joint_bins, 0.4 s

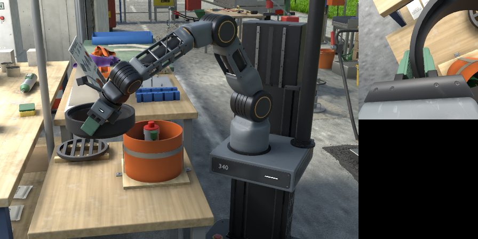R joints 27 25 89 -37 42 -115, 535 -329 239, 22 -57 -79, -94 -35 0, 22. Torso joints 384. Base. Camera 1423 443 668, -83 -45 -33, -47 88 0

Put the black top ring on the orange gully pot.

123 73 200 113 123 157 0 128 128 128 128
